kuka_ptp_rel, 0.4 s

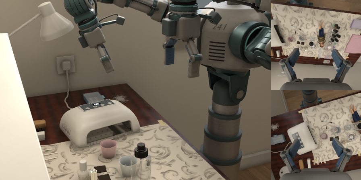R joints 120 24 -105 88 -45 93 -104, 440 -59 290, -38 9 -92, 27 96 -1, 96. L joints 143 57 -109 117 -58 98 -121, 377 253 362, 0 0 -100, 0 100 0, 96. Torso joints 294. Camera 820 926 635, -40 -84 -38, -90 43 0

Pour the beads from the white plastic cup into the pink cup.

R: PTP_REL {A1 -12.29, A2 -7.35, A3 -0.45, A4 -12.50, A5 7.88, A6 -4.39, A7 2.36}
L: PTP_REL {A1 0.29, A2 -0.05, A3 0.17, A4 -0.12, A5 0.24, A6 0.25, A7 0.04}
SET_torso({t1 -2.1})
